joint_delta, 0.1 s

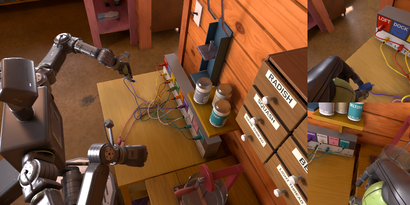R joints 118 74 -87 134 -95 78 -96, 394 -213 255, 9 36 -93, 97 -24 0, 12, tips 15 28 125, 15 65 125, 6 44 74, -10 41 66, -22 39 59. L joints 87 68 -79 122 62 -91 126, 479 297 141, 28 -37 -88, -44 -87 22, 2, tips 19 -35 125, 16 -58 126, 7 -45 63, -10 -44 56, -22 -42 51. Torso joints 284. Base. Camera 322 -651 1125, 19 59 -78, 96 -29 1

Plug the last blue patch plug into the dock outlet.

R500500500500500500500501t500499500i499501500m500500500r500500500l500500500 L484467506422469519541498t502469486i506532484r500501500l500500500 B500500500
